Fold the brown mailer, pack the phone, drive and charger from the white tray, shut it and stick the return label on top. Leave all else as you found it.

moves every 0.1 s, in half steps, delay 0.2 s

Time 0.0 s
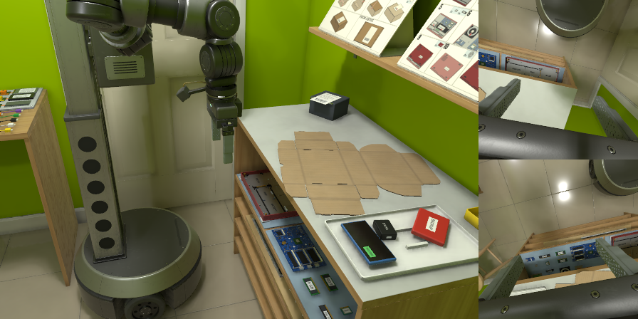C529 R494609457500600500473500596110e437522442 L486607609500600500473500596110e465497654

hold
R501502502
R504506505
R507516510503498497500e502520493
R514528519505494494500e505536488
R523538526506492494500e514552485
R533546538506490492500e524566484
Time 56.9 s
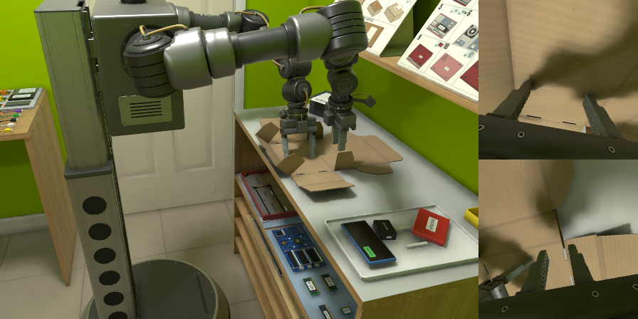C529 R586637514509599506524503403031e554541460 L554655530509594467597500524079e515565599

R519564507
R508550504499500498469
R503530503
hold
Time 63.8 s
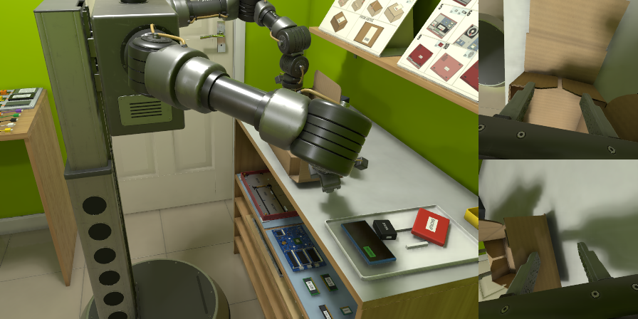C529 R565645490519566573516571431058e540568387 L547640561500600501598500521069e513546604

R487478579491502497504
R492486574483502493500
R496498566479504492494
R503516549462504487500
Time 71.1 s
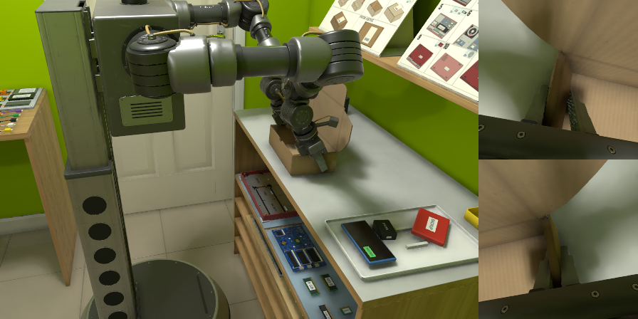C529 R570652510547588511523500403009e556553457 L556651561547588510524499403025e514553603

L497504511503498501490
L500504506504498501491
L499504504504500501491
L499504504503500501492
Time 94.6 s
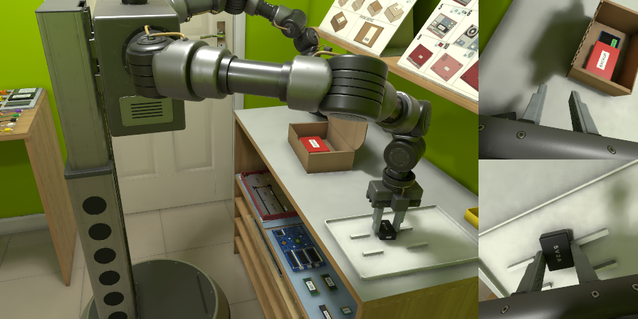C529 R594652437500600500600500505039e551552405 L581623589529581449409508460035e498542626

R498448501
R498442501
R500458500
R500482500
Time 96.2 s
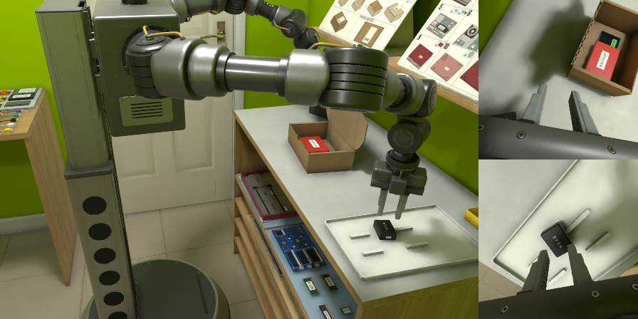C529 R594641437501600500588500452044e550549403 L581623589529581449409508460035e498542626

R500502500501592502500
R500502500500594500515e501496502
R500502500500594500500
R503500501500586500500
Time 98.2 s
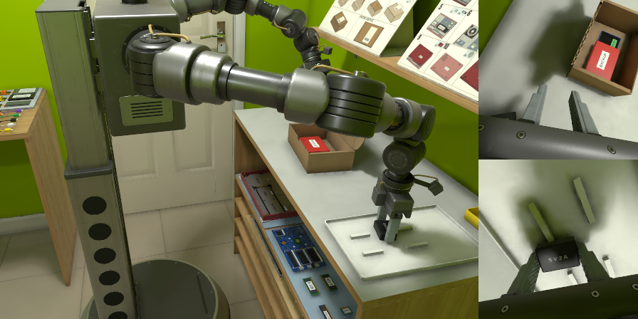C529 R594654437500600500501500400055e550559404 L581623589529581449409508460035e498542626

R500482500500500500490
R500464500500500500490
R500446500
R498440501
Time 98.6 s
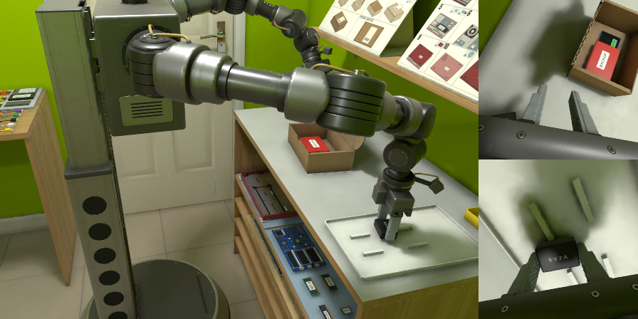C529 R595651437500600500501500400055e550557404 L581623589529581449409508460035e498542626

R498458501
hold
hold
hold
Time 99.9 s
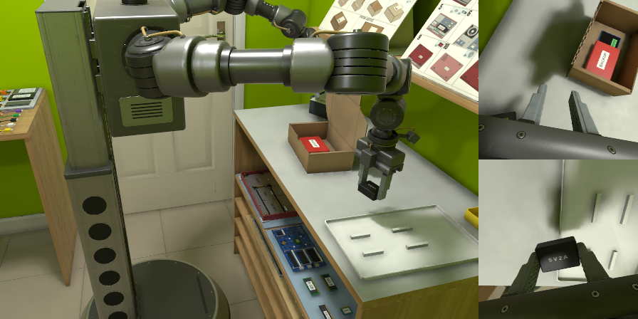C529 R585634460500600500563500422055e553541415 L581623589529581449409508460035e498542626

R454494621501404502500
R462494632500420500500
R470496639500438500500
R478498645500456500500
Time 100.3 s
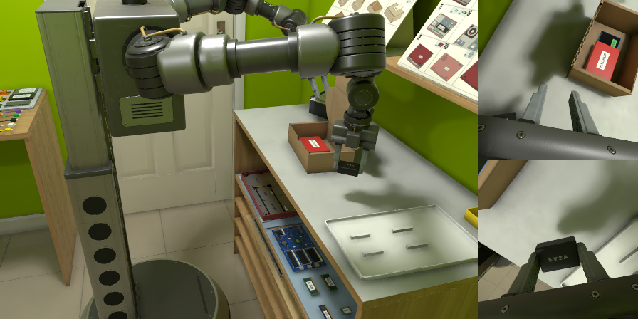C529 R576633483500600500598500478055e556538435 L581623589529581449409508460035e498542626

R483502648502466499500
R487512640502472499500
R491528620502478499500
R499560576500486500500
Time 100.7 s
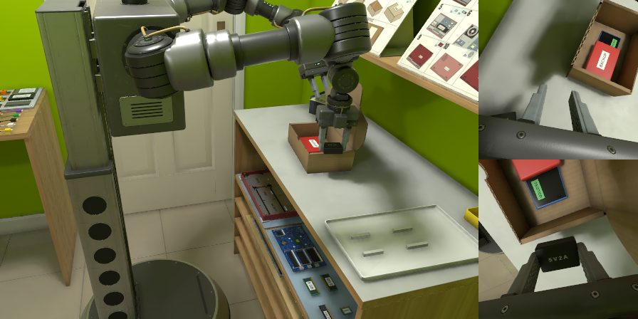C529 R572633512500600500600500509055e554540462 L581623589529581449409508460035e498542626

R505584530
R509584501
R507562496501502497514
R503532497
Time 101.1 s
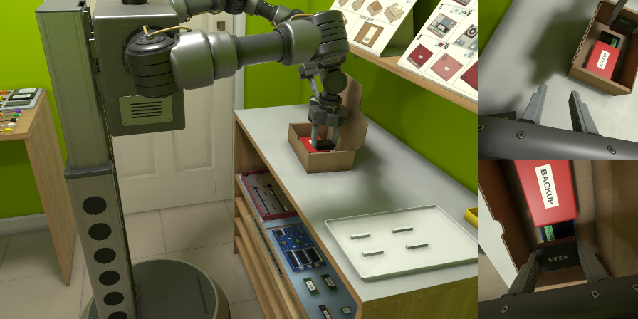C529 R572646526499600499598501518055e551551475 L581623589529581449409508460035e498542626

R497512499
hold
hold
hold
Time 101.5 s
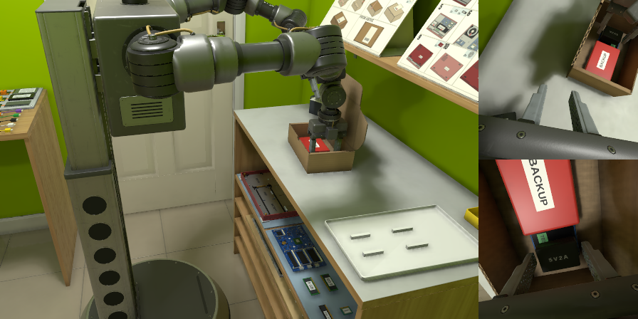C529 R573652525500600500599500517069e551554475 L581623589529581449409508460035e498542626

hold
hold
R496450499
R491404490
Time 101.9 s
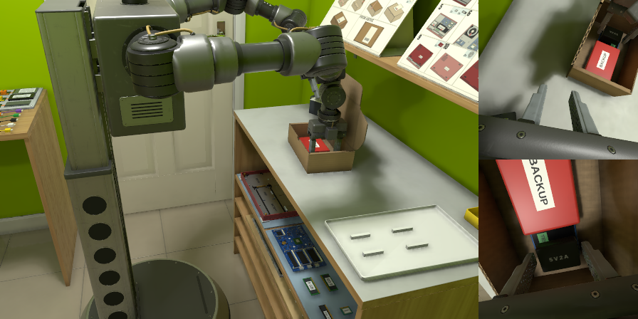C529 R573652525500600500599500517069e551554475 L581623589529581449409508460035e498542626

R491392459
R494420420
R502446386
R508464372501500502497
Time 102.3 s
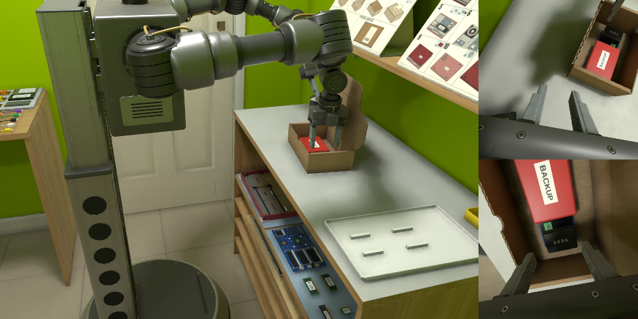C529 R571636520501600500599499517069e553541464 L581623589529581449409508460035e498542626

R514470370504502501500
R528466382512506498500
R562454430532520496494
R597446482550530493500
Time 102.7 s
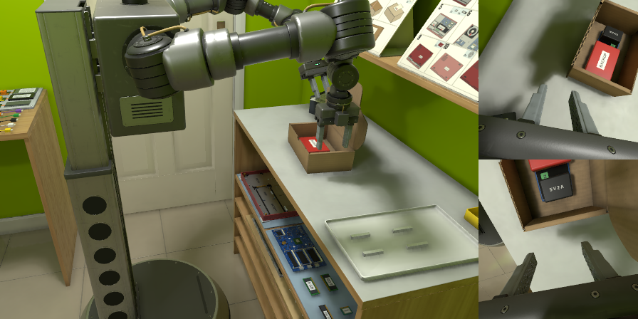C529 R573628496501600502599499516066e555535437 L581623589529581449409508460035e498542626

R610450522548530493494
R598464538536522493500
R559482534520512496494
R522492518
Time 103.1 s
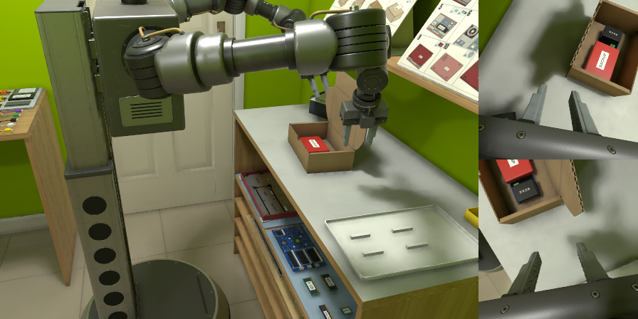C529 R591619492508595530600493497054e554537421 L581623589529581450409508460035e498542626

R501498504502502499494
hold
R500500500500500500494
R501502502
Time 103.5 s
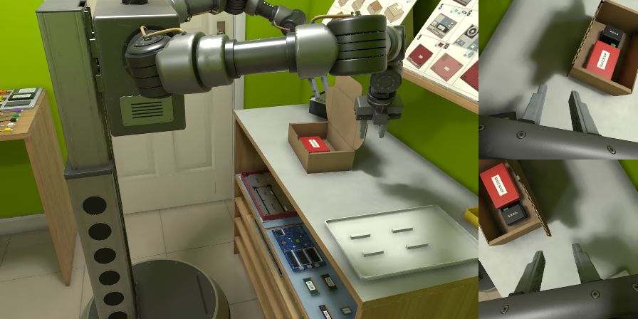C529 R596617495510593536599492493042e554538421 L581623589529581449409508460035e498542626

hold
R501500516 L507500487
R503498543 L517498461
R497498558500500500489 L517498447502500499489
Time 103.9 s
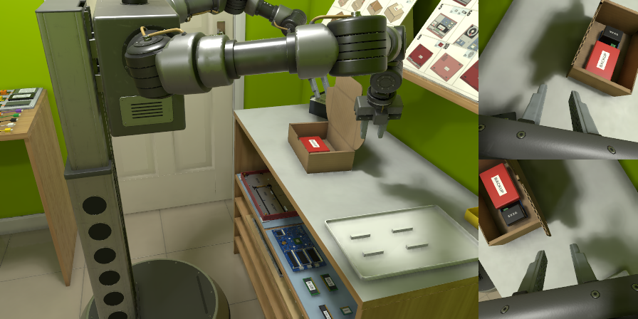C529 R596617496510593535599492493036e554538422 L581623589529581449409508460035e499542625

R486500550 L502502453
R474502531500500500489 L482502468500498500479
R462502514 L466500477
R466500504 L468500485
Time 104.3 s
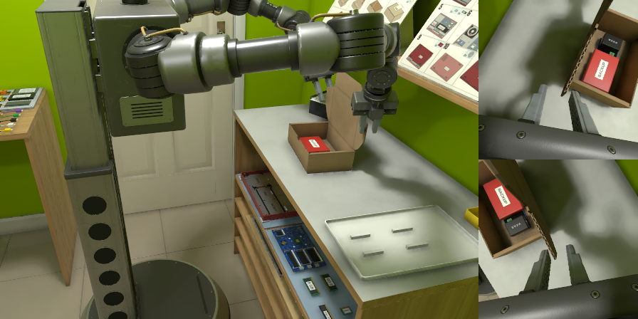C529 R594617506510593535599492493014e556539430 L582624579529581450409508460018e501542623

R481500500
hold
hold
R500500500500500500486 L500500500500500500486
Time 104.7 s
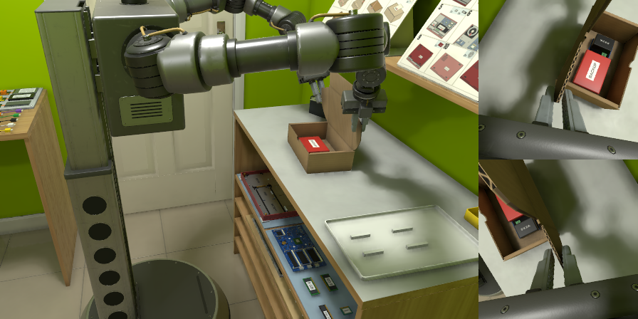C529 R590617506510593535599492493014e555539428 L578624578530581450409508459014e499541625

hold
hold
hold
hold
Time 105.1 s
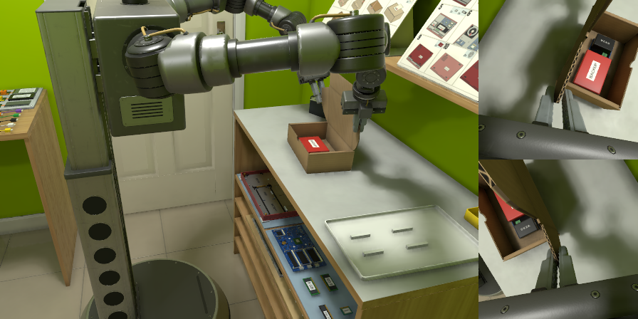C529 R590618506510593536599492493002e555539428 L578624577529581450409508460003e499542625

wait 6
R499498498
hold
hold
R494498500502524499504 L492500496500478500504
R487498504503548503500 L487500492496454501500
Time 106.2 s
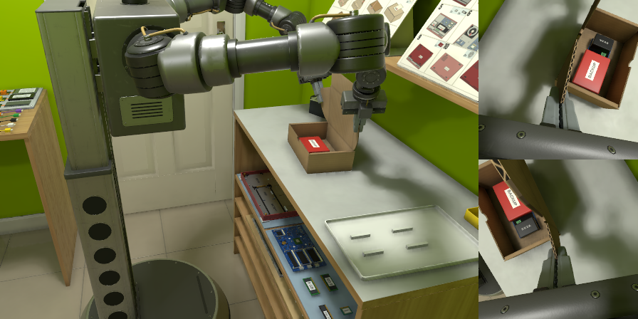C529 R590618506510593536599492493002e555539428 L578624577529581450409508460002e499542625

R481498506503560503500e500500500 L481500487497442503500
R480498508503560503500e501494516 L481500487497442503500
R480500510503560503500 L484502484497442503500
R483500512503560503500 L486502483497444503500
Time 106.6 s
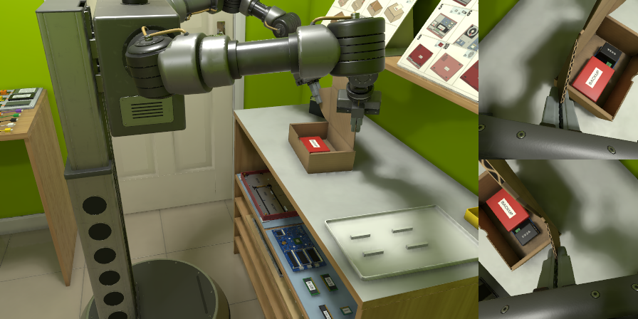C529 R587617507519592533593494463002e555539428 L576624576543580459424506435002e494542631

R484500516503558503500 L488502481496444501500
R484500516504558501500 L490502480496444499500e523492474
R483500518504560499500 L491502478497442499500
R483502518506560498500 L491502478497442499500
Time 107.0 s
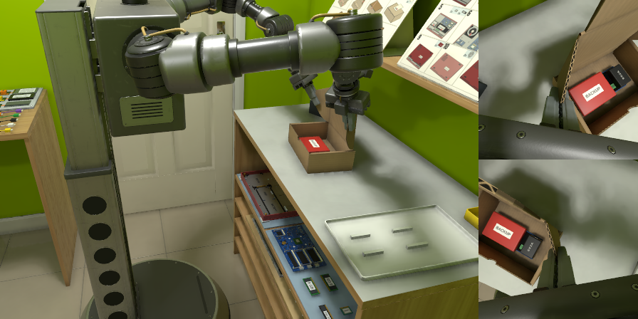C529 R584618510530592525570497429002e556539435 L573624572555580476456503410002e496542629

R485502519507560496500e494478569 L493504477497442497500
R485504519508556493500e488462575 L495506476496444493500
R482508516510548484500e482454577 L493508479498450486500
R476514510511538474500e480466577 L490514480499458477500
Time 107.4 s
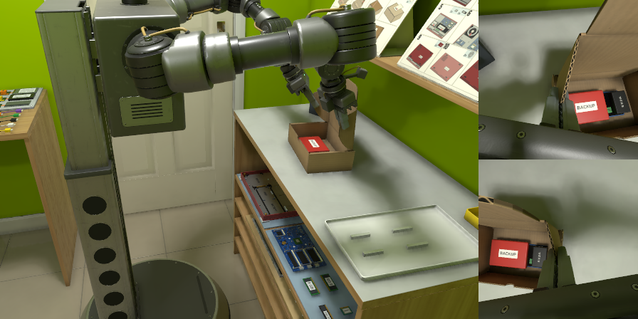C529 R581618513540591514535499406002e555535449 L572624568563578498495502400003e505541617

R469524501511522461500e480482582 L485520486501474464500
R467530496510508453500e472496603 L481528491507488454500
R469534495508502451500e460504626 L480530498510498451500
R473534494507500454500e441520646 L482530497510500453500e511632476
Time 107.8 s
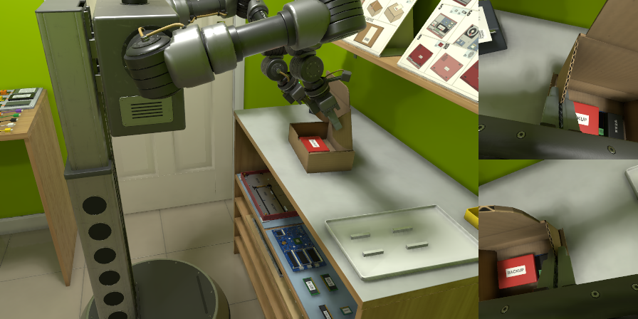C529 R576621515560579509513501401002e551530466 L569627565576563515520499402003e512548605

R482526497506500467500e449526619 L489522499508500466500e494636495
R491514499e471518561 L496512499503500482500e487584506
Le493522504
hold
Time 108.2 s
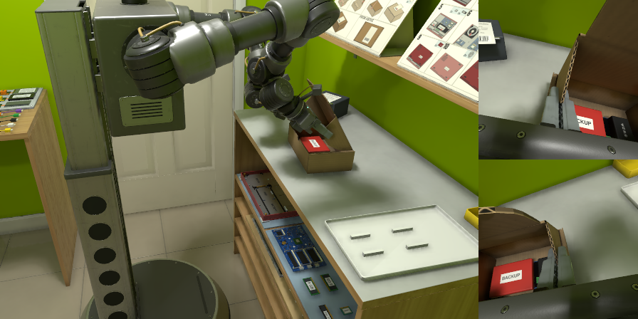C529 R572626514580559512514502401002e542534488 L566632564591538517520498402003e512569602

L501500497
R497502499501500502512
R498502501
hold
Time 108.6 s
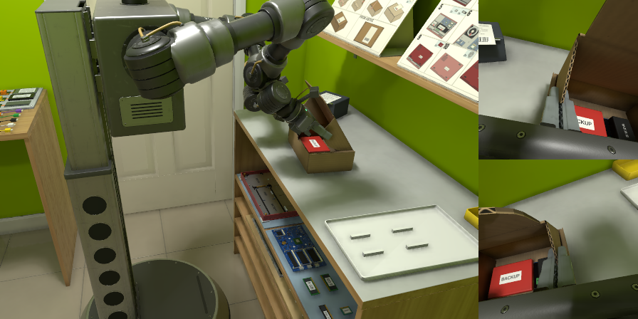C529 R572626514580558512514502401002e542534488 L566632564591538517520498402002e512569603

R500500500
R493494498e492490509
R462470491501502502500e460458540
R440450477504510507508e443426545
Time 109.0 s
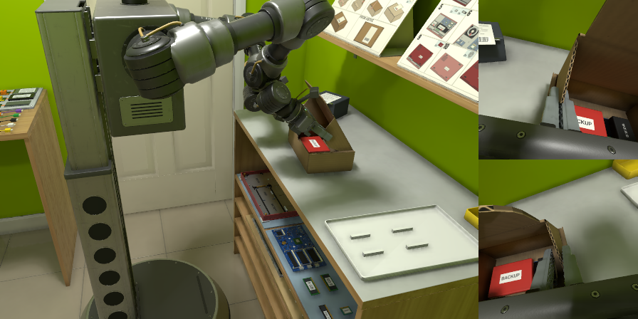C529 R572627514580559512514502401014e542533488 L566632564591538517520498402002e513569602

R459450448516534524500e483410472
R494460428530560543507e534410380
R527466445538572553500
R541466477539574557508
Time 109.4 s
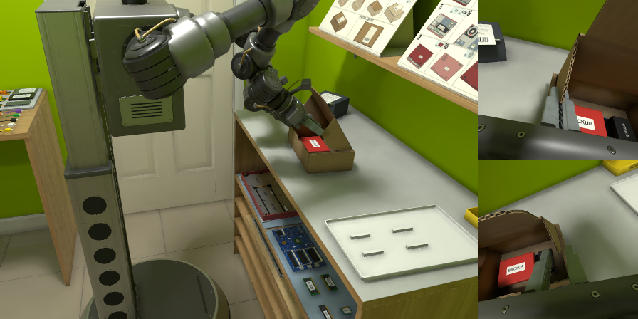C529 R564617506572569503492513401029e538518484 L566632565591538517520498402002e513569602

R545460503539574557500
R542458514539574557508
R542458514539574557500
R542458514538574555507
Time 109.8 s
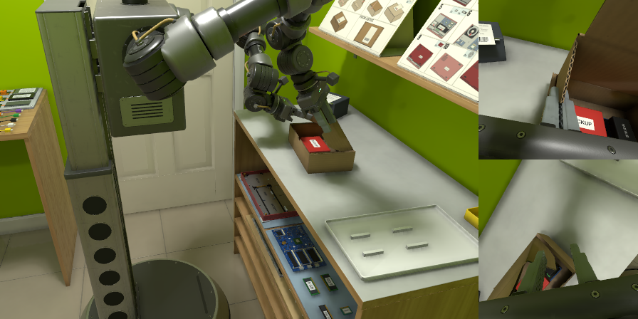C529 R571611503544590496444524421044e546512457 L566632564591538517520498402002e513569602

R542458520538574555500
R535460537536568549500e515528483
R512472580526548536500e507524536
R490484623515526521500e495520590
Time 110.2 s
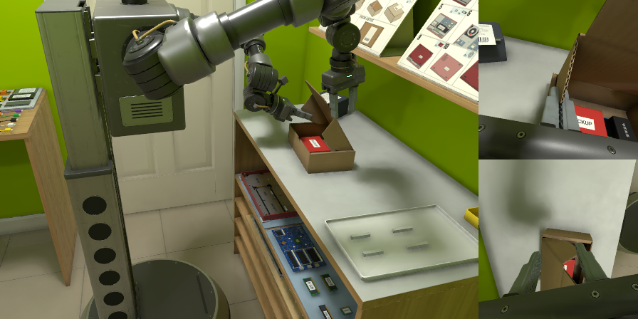C529 R580602508504599511405507471052e549517447 L566632564591538518520498402002e512569602

R472498645e483520625
R465504643e472520626
R456514612e474518598
R450528574
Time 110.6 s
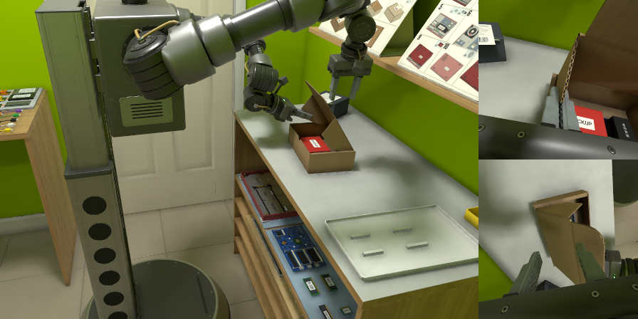C529 R578600530496598517402500482052e547521469 L566632564591538517520498402002e513569602

R454546533
R463564509502500499503 L499500498500500500500
R486578502502500499503
R506574505502500499494
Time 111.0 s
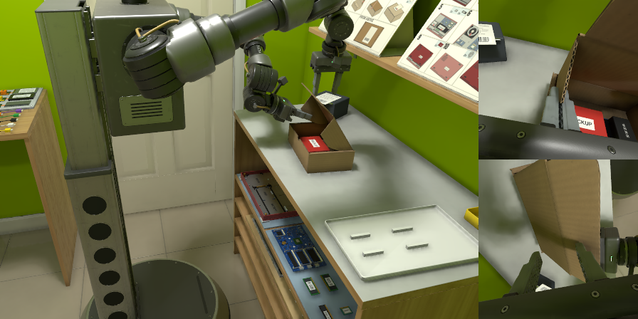C529 R568608543497599516402500482052e546525476 L566633564591537518520497402002e512569602

R508552504502500493494
R500528500503500489500
R499510496503500489494
R499504496503500495494
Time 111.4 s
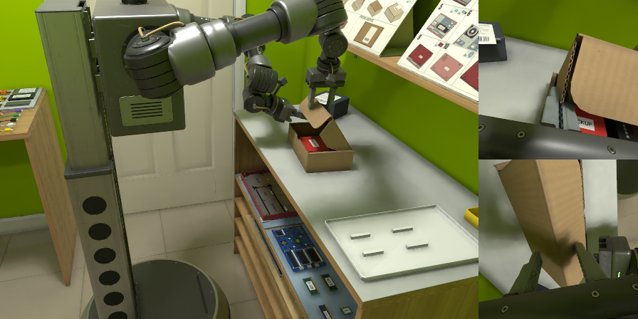C529 R568617544499599517402502482050e548532475 L566633564591538517520498402002e512569602

R503502497501500497500
R502502499500500500497
R502502499499500498496
hold
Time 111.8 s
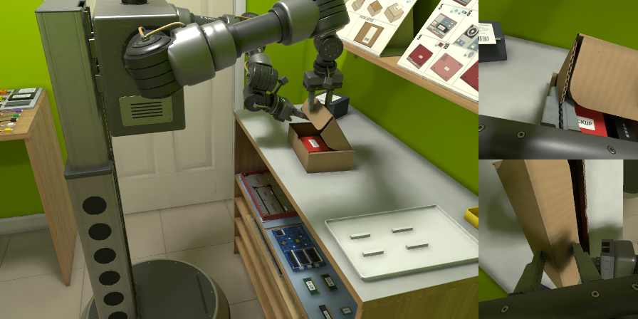C529 R568618544501598518402505482044e548532475 L566633564591538517520498402002e513569602

hold
hold
L502498499
L502498499501500497512
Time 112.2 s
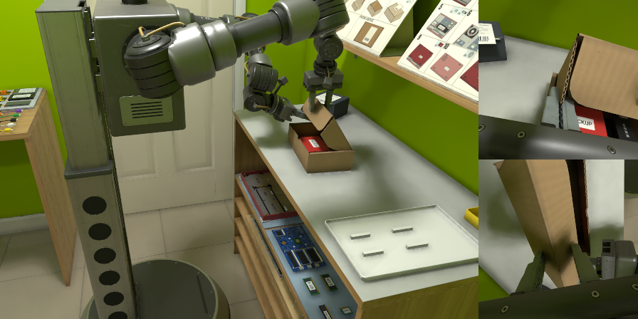C529 R568618544502598518402505483040e548532475 L566633564591538517520498402002e513569602

hold
hold
L501500502500500500500
L500502500
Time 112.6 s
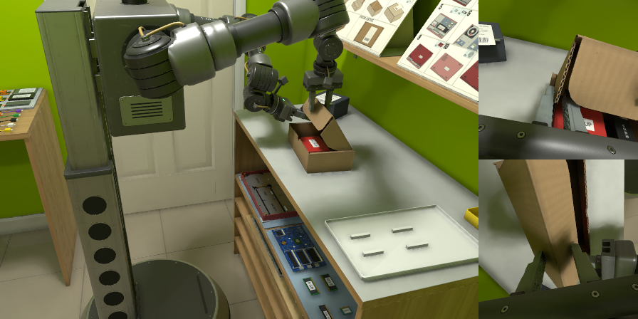C529 R568618544502598518402505483040e548531475 L566632564591537517520498402015e512570603

L491500490499500504500
L479496486499500509500
L471490494497500511500
L470484497497502509500e397652547
